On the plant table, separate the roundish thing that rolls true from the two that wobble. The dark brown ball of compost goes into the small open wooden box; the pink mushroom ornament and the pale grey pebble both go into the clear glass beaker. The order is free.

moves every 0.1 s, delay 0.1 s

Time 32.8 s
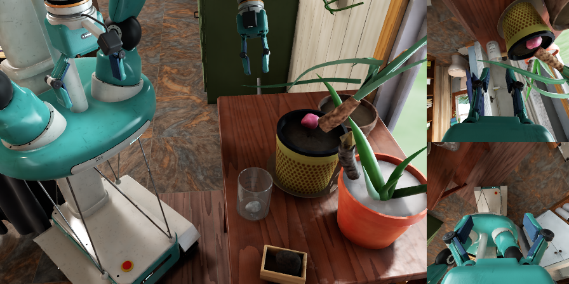C542 R444585374500600500435500424096e374533390 L526615444509570429597477490033e466538509

L540516499488487504500
L538517493488487504500
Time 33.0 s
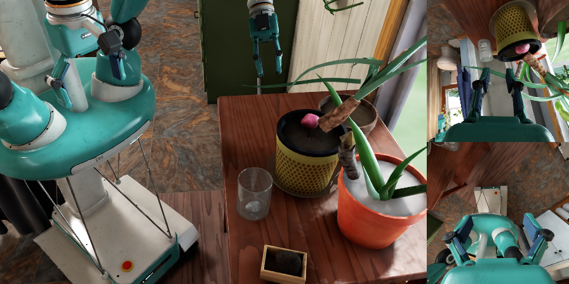C542 R444585374500600500435500424096e374533390 L537620444514562423598482503033e473542508

L534517489488488505500
L525514488489489504500
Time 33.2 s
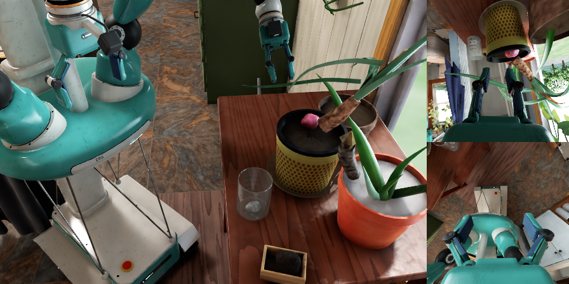C542 R444585374500600500435500424096e374533390 L543623443517557420598485511033e480547507

L516511488491491503500
L508506490494493502500
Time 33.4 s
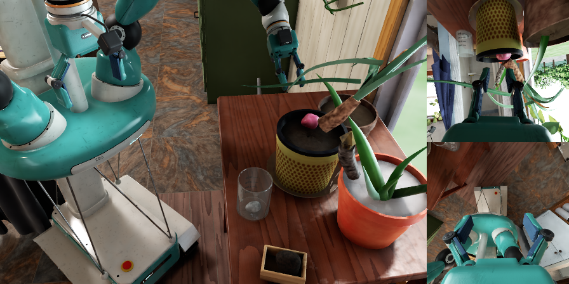C542 R444586374500600500435500424096e374533390 L548626440522552417598489519033e483550506

L504503492496495501500
hold
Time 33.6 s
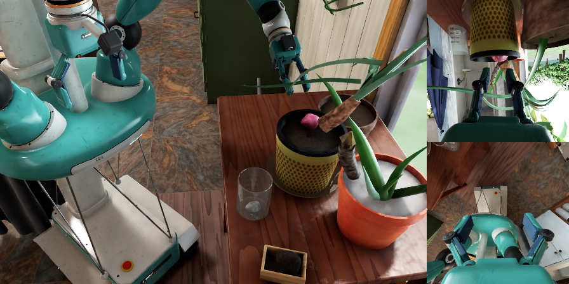C542 R444585374500600500435500424096e374533390 L549627438525549416597491524033e485551505

hold
hold
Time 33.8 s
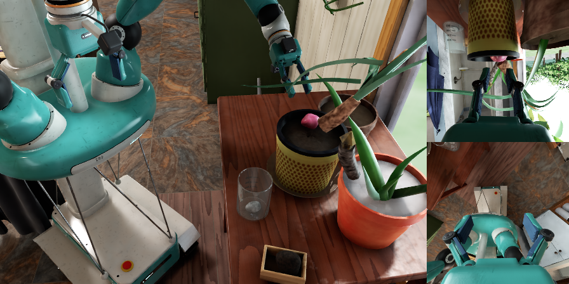C542 R444585374500600500435500424096e374533390 L550628438526548416596492525033e485551505

hold
hold
L502502493501500500520
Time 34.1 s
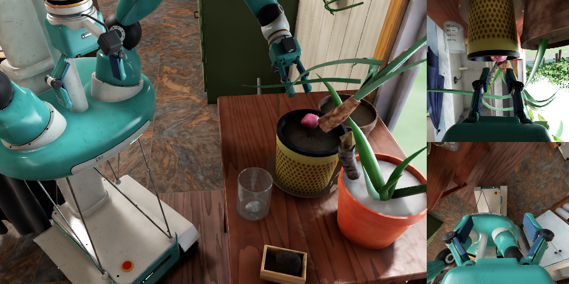C542 R444585374500600500435500424096e374533390 L550628438526548416596492525033e485551505

L503505487502499500500
L504508484
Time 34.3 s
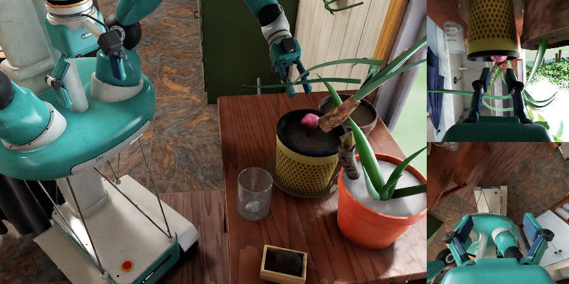C542 R444585374500600500435500424096e374533390 L550628436526549417596492525034e486552504

L505508484501499500500
L505508484501499500500
